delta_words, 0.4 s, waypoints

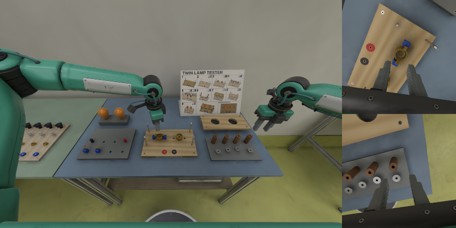R 422 411 352, 0 100 -1, 100 0 -6, 38. L -70 416 374, 0 100 0, -32 0 95, 30. Base. Head 0 42. Camera 552, 0 67 74, 100 0 0

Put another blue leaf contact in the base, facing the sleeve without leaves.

R left 1 up 1 tipaway 0 L left 145 up 33 near 35 ccw 26 open 3 B500500500 E499500
